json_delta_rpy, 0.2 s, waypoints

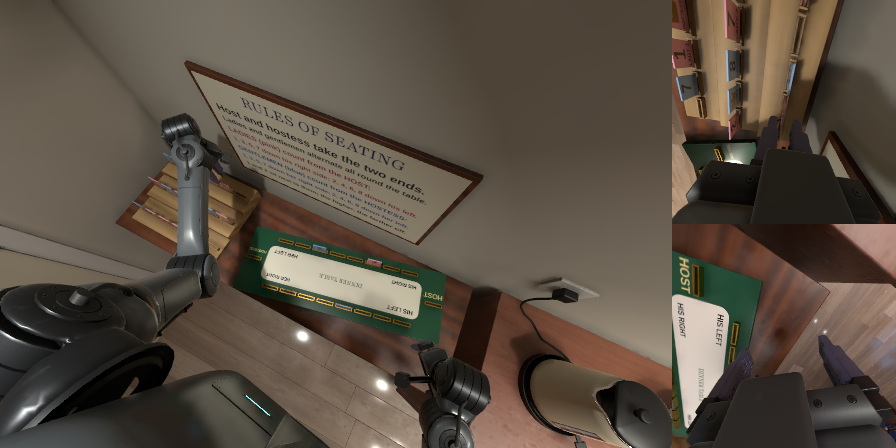R 252 -204 935, 0 0 -100, -69 -73 0, 94. L 378 599 950, 0 0 -100, 100 10 0, 20. Base. Camera 207 31 1672, 31 20 -93, 55 -84 0

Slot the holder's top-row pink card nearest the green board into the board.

{"right": {"position": {"x": 0.1, "y": 0.1, "z": 0.0}}, "left": {"position": {"x": 0.6, "y": -0.8, "z": -9.0}, "rotation": {"roll": 0.1, "pitch": 0.0, "yaw": 0.0}}}
